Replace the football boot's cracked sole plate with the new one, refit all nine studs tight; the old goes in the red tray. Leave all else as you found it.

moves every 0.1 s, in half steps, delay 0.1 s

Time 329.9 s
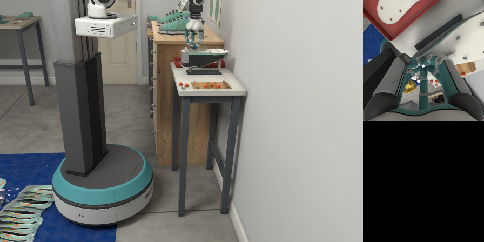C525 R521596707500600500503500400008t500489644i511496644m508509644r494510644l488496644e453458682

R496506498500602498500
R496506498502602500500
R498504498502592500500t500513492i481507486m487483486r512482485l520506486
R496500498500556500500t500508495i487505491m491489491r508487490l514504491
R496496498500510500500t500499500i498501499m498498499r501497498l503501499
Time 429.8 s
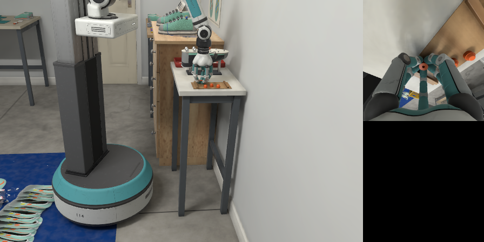C525 R530630654500600500481500402014t500485646i515496646m509512646r491512645l486495646e476480658

R496494498
R496484500
R496470500
R500446506500498500500i486503492l513506492
R503422514500494500500
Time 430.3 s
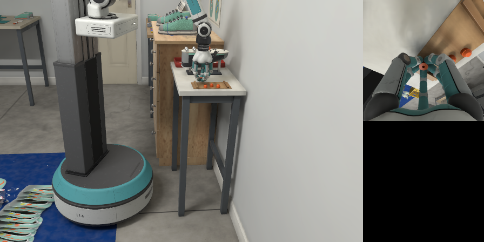C525 R530625655500600500481500402014t500485646i515496646m509512646r491512645l486495646e474477658

R510410535500488500500
R516410555500484500500
R521412566500480500500
R521414568500478500500
R523424576500478500500
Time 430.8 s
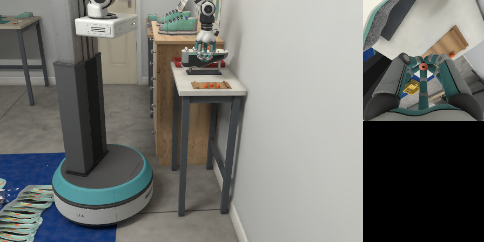C525 R535600668501600500496500400014t500485646i515495646m509512646r491512645l485495646e463464664

R526440586502478500500
R529464594502478502500
R529486594500480502500
R523508576500486500500i486503492r507491494l514504492
R514520551502490498500
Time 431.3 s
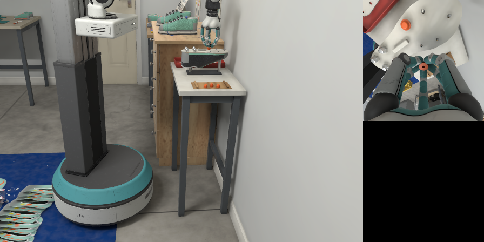C525 R543589692500600499515499401014t500485646i515495646m509512646r491512645l485495646e460463675

R506526524
R499526508
R498518500
hold
hold
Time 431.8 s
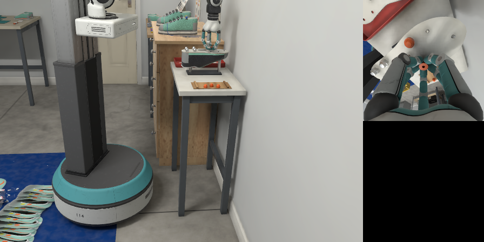C525 R544595698500600500518500402014t500485646i515495646m509512646r491512645l486495646e464467679

hold
R496500496
R496502496
R496504498
R496506498
R496506498
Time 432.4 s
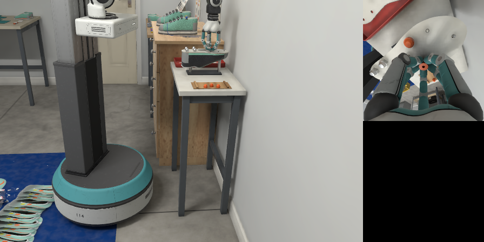C525 R544595697500600500518500402014t500485646i515495646m509512646r491512645l486495646e464467678

R498506498
hold
hold
hold
R500504496m491490493r506491494l514506491
hold
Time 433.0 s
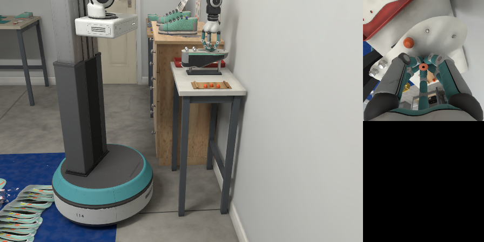C525 R544596697500600500518500402014t500485646i514495646m509512645r491512645l486495646e465468678

hold
hold
R496504500
R494504500
R494504500
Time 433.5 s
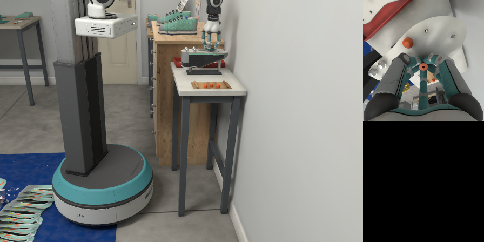C525 R544596697500600500518500402014t500485646i514495646m509513646r491512645l486495646e465468678

R494504502
hold
hold
hold
R494504498
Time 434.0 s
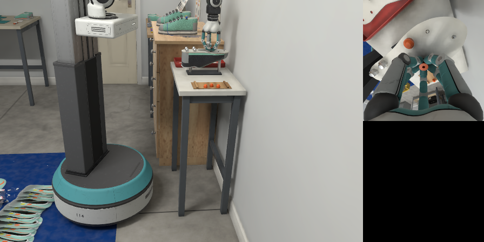C525 R544596698501600500518500402014t500485646i515495646m509513646r491512645l486495646e465468679

R494504496
hold
R494504494
hold
hold
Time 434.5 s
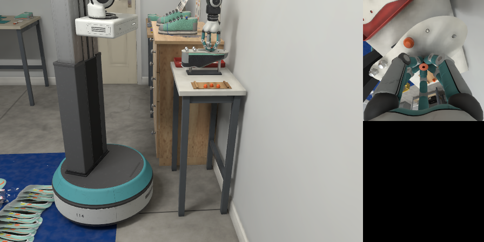C525 R544596697501600500518500402014t500485646i515495646m509513646r491512645l486495646e465468678

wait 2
R498504496
hold
R498504494
Rt500509494m492489492r506491495l514505492
hold
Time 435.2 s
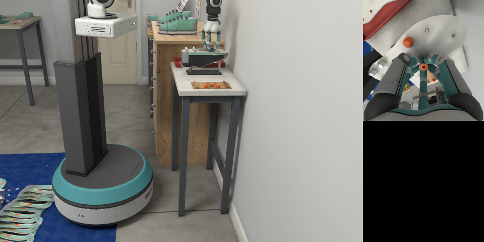C525 R544596697501600500518500402014t500485646i515495646m509513646r491512645l486495646e465468678

hold
hold
R498504498
R500504500
hold
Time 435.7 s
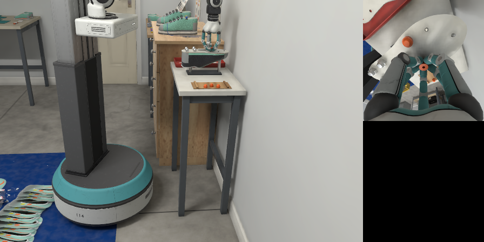C525 R544596697500600500518500402014t500485645i514495646m509513646r491512646l486495646e465468678

R500504500
hold
R498504500
hold
hold
R496504500
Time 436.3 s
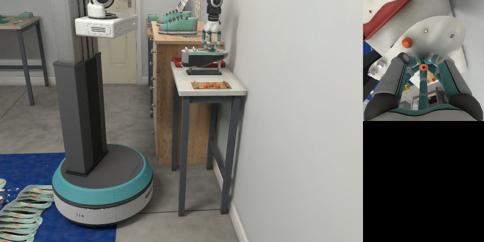C525 R545596697500600500518500402014t500485645i514495646m509513646r491512646l486495646e465468678

R496504502
R496504504
Rt500508496m492488492r506490493
hold
hold
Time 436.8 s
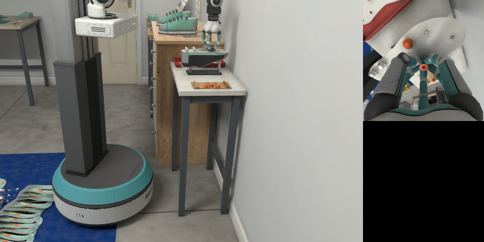C525 R545596698501600500518500402014t500485645i514495646m509513646r491512646l486495646e465468679

R494504500
hold
R492504501
hold
hold
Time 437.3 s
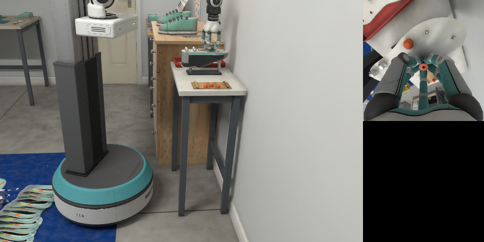C525 R544596698501600500518500402014t500485645i514495646m510512646r491512645l486495646e465468679

R494504498m491489493r506491495
hold
hold
hold
R492504497
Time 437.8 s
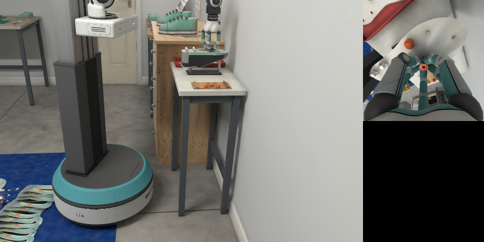C525 R544596698501600500518500402014t500485645i514495646m509513646r491512646l486495646e465468679

R492504495
R492504495
hold
hold
hold
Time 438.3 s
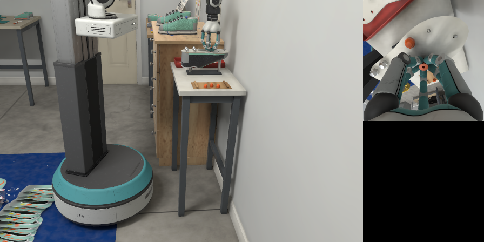C525 R544596698501600500518500402014t500485645i514495646m509513646r491512646l486495646e464467679

R496504496
R496504494m490489492r506490494l514506491
hold
R496504494
hold
hold
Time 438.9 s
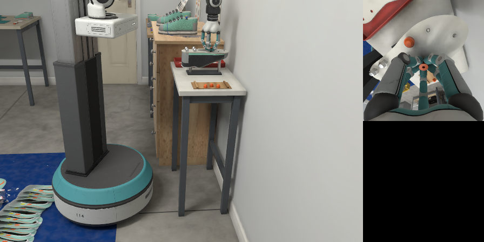C525 R544596697501600500518500402014t500485645i514495646m509513646r491512646l485495646e464467678

hold
R496494498
R496484498
R496476498
R494476496
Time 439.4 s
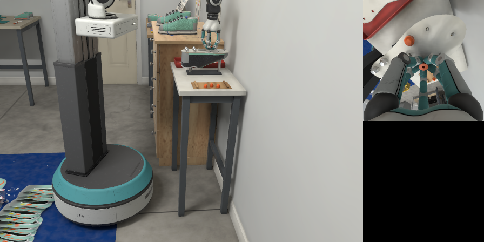C525 R544593697501600500518500402014t500485645i514495646m509513646r491512646l485495646e464467678

R493484489500498502500
R491494481500498504500
R484498467499496508500
R477500450499494512500
R469502432499492514500
